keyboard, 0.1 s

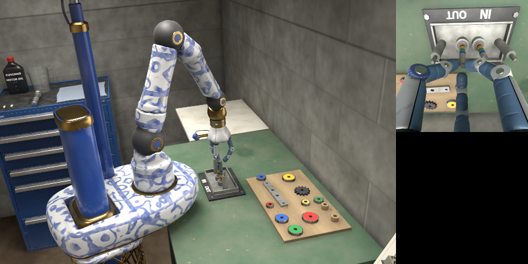R 37 761 1368, 2 100 1, 33 -1 94, 13, tips 0 -15 146, 11 6 146, -14 8 146. Base. Camera 891, -3 42 91, 100 7 0

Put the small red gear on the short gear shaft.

> d10 r11 s10 i1 e3 l1 z8 thumb 0 -2 0 index 1 1 0 middle -1 1 0
